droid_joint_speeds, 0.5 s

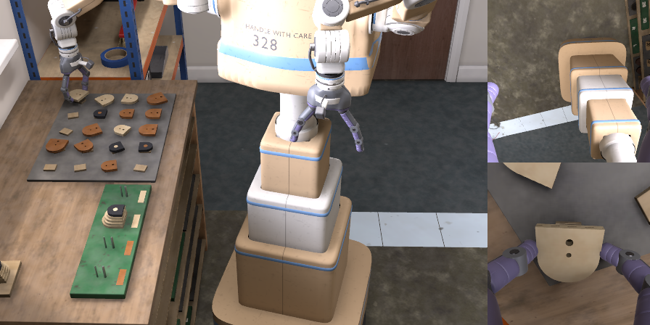R joints 92 112 -133 55 -53 22 52, -32 -747 841, 0 0 -100, 98 -20 0, 54, tips 0 -35 146, 0 35 147. L joints 131 11 -120 88 -71 40 -107, 412 161 1123, 0 0 -100, 0 -100 0, 126, tips 0 75 146, 0 -74 147. Torso joints 550. Base. Camera 1635 372 2022, -75 -25 -61, -29 96 -3

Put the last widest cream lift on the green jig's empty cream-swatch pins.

[-0.25, 0.26, 0.80, 1.10, -0.40, -0.61, 0.44, 0.69, 0.000, 0.000, 0.000, 0.000, 0.000, 0.000, 0.00, 0.00, 0.00, -0.01, 0.00, 0.00, 0.00, 0.00, 0.000, 0.000, 0.000, 0.000, 0.000, 0.000, 0.000, 0.000, 0.000, 0.000]
